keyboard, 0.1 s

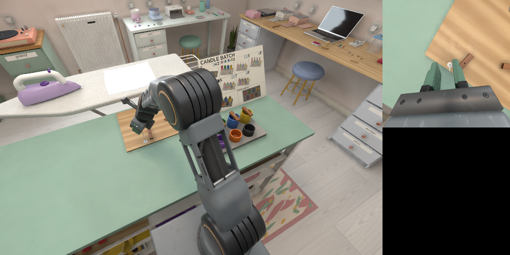R -234 577 517, -43 89 17, 37 0 93, 28. Base. Head -26 48. Camera 687, 0 74 67, 100 0 0

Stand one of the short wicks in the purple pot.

> d1 f9 w1
